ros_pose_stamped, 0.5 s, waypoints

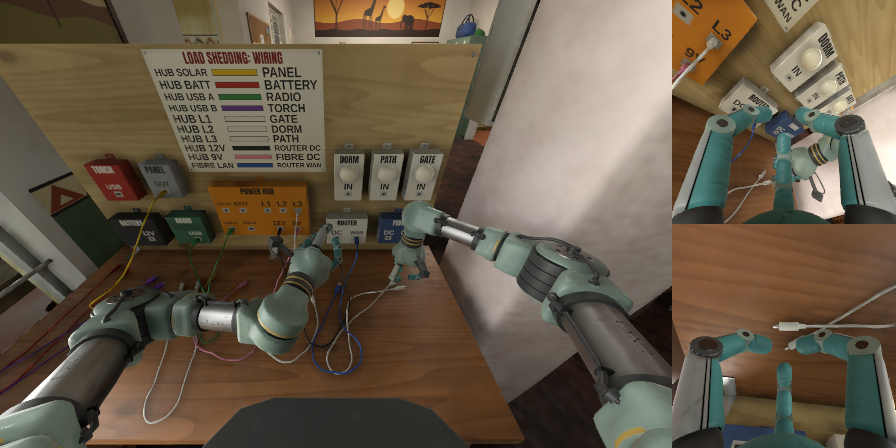R 595 -214 47, 1 -1 -100, 33 94 0, 30, tips 0 -23 133, 20 11 132, -20 12 133. L 544 22 259, 95 -30 0, -5 -17 98, 32, tips 0 24 146, 21 -12 146, -21 -12 147. Base. Head 0 36. Camera 114 0 610, 81 0 -59, 0 -100 0
right_pose: {position: {x: 0.5951, y: -0.2140, z: 0.0472}, orientation: {x: 0.170, y: 0.985, z: -0.003, w: 0.004}}
right_gripper: {position: 0.0303}
right_thumb: {thumb_x: 0.0000, thumb_y: -0.0230, thumb_z: 0.1328}
right_index: {index_x: 0.0201, index_y: 0.0113, index_z: 0.1324}
right_middle: {middle_x: -0.0200, middle_y: 0.0120, middle_z: 0.1332}
left_pose: {position: {x: 0.5438, y: 0.0223, z: 0.2588}, orientation: {x: 0.606, y: 0.367, z: 0.466, w: 0.530}}
left_gripper: {position: 0.0321}
left_thumb: {thumb_x: 0.0000, thumb_y: 0.0238, thumb_z: 0.1462}
left_index: {index_x: 0.0209, index_y: -0.0123, index_z: 0.1463}
left_middle: {middle_x: -0.0209, middle_y: -0.0122, middle_z: 0.1466}
base: {forward: 0.0000, left: 0.0000, turn_left: 0.000}
head: {pan: 0.001, tilt: 0.628}

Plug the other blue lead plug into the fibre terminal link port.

right_pose: {position: {x: 0.5811, y: -0.2281, z: -0.0008}, orientation: {x: 0.150, y: 0.989, z: 0.000, w: 0.001}}
right_gripper: {position: 0.0296}
right_thumb: {thumb_x: 0.0000, thumb_y: -0.0232, thumb_z: 0.1329}
right_index: {index_x: 0.0195, index_y: 0.0116, index_z: 0.1332}
right_middle: {middle_x: -0.0201, middle_y: 0.0120, middle_z: 0.1331}
left_pose: {position: {x: 0.5429, y: 0.0222, z: 0.2594}, orientation: {x: 0.606, y: 0.367, z: 0.466, w: 0.530}}
left_gripper: {position: 0.0325}
left_thumb: {thumb_x: 0.0000, thumb_y: 0.0243, thumb_z: 0.1460}
left_index: {index_x: 0.0199, index_y: -0.0116, index_z: 0.1457}
left_middle: {middle_x: -0.0209, middle_y: -0.0123, middle_z: 0.1465}
base: {forward: 0.0000, left: -0.0003, turn_left: 0.000}
